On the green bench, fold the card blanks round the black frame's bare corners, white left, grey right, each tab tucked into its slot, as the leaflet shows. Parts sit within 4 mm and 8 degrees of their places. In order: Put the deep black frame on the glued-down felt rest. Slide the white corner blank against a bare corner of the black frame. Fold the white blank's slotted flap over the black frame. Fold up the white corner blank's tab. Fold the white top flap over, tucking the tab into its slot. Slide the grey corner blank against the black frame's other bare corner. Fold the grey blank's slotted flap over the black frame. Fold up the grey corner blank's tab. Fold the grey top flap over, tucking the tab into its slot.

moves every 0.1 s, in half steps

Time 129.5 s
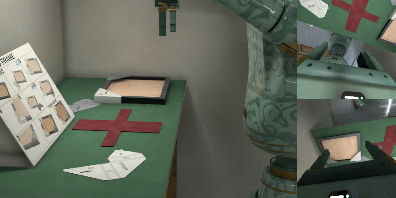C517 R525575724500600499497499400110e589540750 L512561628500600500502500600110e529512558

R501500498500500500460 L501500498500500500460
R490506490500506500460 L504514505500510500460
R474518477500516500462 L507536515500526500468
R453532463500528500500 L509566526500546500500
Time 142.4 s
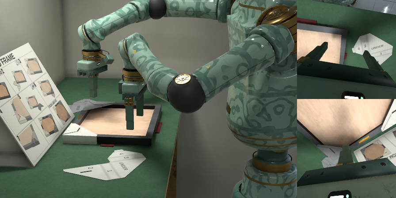C517 R455622660499600500458500409000e509550704 L491623593500600501470501405110e525582533

R533494513501408498500 L474498439499598502500e524522475
R534496514498408499500 L474500436499598502500e524524480
R534496514498406499500 L476502440499594502500
R534496514500406500500 L483508454499576502500
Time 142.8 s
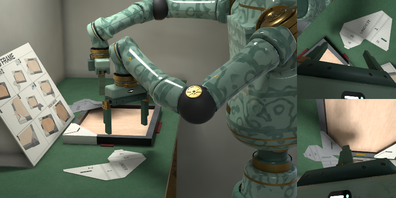C517 R461621663500600499520499402000e511552713 L486623581500600501418501443110e530587528

R534496514500406500500 L489512470499554502500
R534498514501406498500 L496510485497530501500
R531496514500406500500
R531496514500406500500 L500500500500500500500
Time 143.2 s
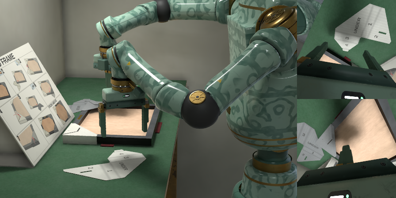C517 R469620666500600499585500447000e515555720 L484625577500600500406500466110e532590528

R534496514500406500500
R535496512500406500500
R534496514502406501500
R534496514500406500500
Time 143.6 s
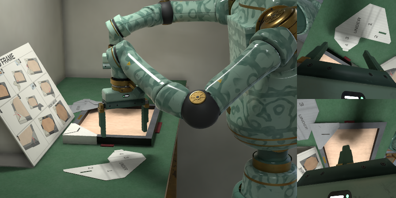C517 R477619669500600500598500518000e518558727 L484625577500600500406500466110e533590528

R533494513500408500500
R533496513500408500500
R533496513500406500500
R534496514500406500500
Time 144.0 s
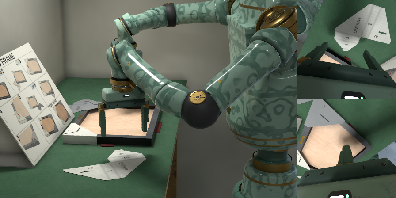C517 R484618672500600500562500578000e522561732 L484625577500600500406500466110e533590528

R534496514502406501500
R534496514502406501500
R533496513501406498500
R533496513501406498500
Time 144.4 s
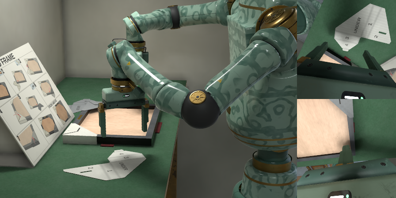C517 R491618675500600500494500600000e527564737 L484625577500600500406500466110e533590528

R531496514500410500500
R526496511500426500500
R519498508500448500500
R511500502500472500500
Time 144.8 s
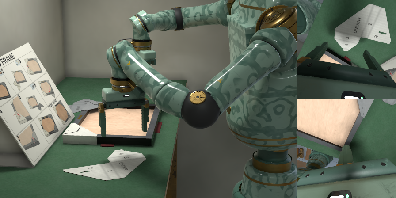C517 R496617677500600500447500585000e531566740 L484625577500600500406500466110e533590528

hold
R500498500
hold
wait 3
R503498499 L503498499
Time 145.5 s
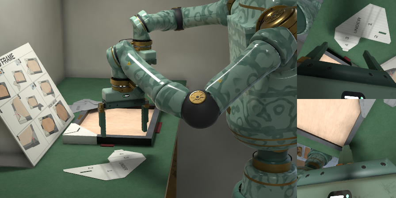C517 R496617677500600500446500584000e531566740 L484625577500600500406500466110e532590528

hold
hold
hold
L501512498
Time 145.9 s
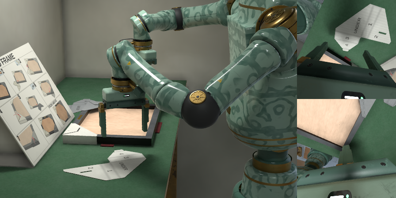C517 R496617677500600500446500584000e531566740 L484625577500600500406500466110e533590527

L502530494
L504546491
L504556491500502500500e531548512
L505550493
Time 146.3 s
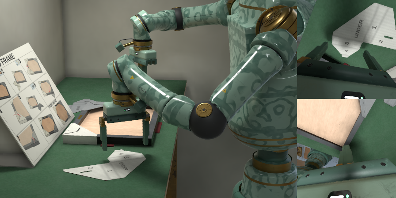C517 R496617677500600500446500584000e531566740 L485636575501600500406501467110e537597529

L505538493
L502528497
L501520498
L500514500
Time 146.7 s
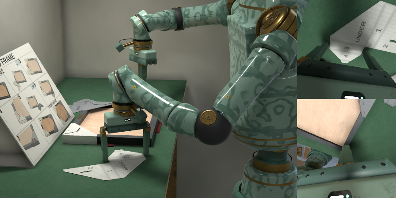C517 R496617677500600500446500584000e531566740 L485641575501600500406501467110e540602531

L502512501
hold
hold
hold
L501502498500500500481
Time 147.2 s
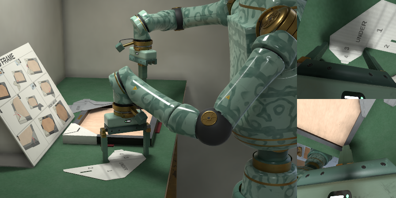C517 R496617677500600500446500584000e531566740 L485642575500600500406500467109e541603531

L501500498
hold
hold
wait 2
R504502481498500503500 L500492500
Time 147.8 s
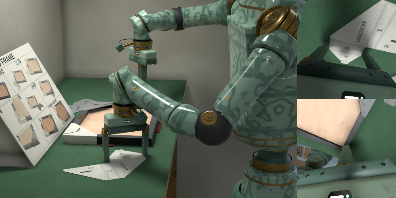C517 R496617677500600500446500584000e531566740 L485642575500600500406500467101e541602531

R505506457495500507500 L502486501
R508508435493500510500 L500478500
R512510419491500513500 L500472500
R514510413489500516500 L500470500
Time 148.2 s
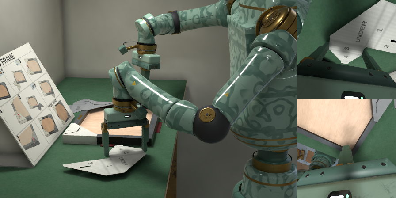C517 R498619664493600495446500584000e526570734 L485638575500600500406500467101e539600529

R513510411489500516500 L498470499500494500500
R513510411490500515500 L495470497500462500500
R513510411490500515500 L492470497500426500500e485472487
R513510411489500516500 L489472498501412498500e485470490
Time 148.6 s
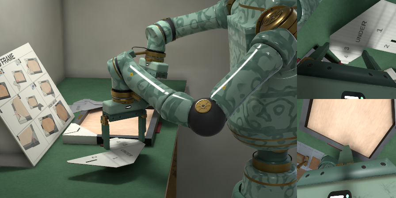C517 R500621647482598489446500584000e520576722 L484632574500600500415500448101e536594527

R514510413489500516500 L486474495501410498500
R515510411489500516500 L483478493500410500500
R515510411490500515500 L483480493500410500500
R513510411490500515500 L478482492500410500500
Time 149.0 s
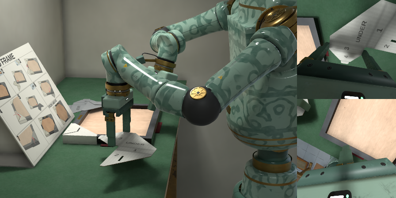C517 R504624625470593481446500584000e516581706 L481626573500600500477500403101e532586525

R511510413489500516500 L477486491500410500500e487478498
R511508413489500516500 L477488491500410500500e487482501
R514508413490500515500 L475490490500410500500e489478502
R514510413490500515500 L474488489499410502500e488476504
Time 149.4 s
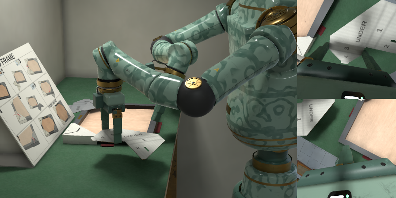C517 R506626605459588474446500584000e515587689 L475624571500600500545500411101e529581525

R514510413489500516500 L475490490499410502500
R514508413489500516500 L476490493500410500500
R512508416490500518500 L476490493500414500500
R511508432493500514500 L480492494500430500500
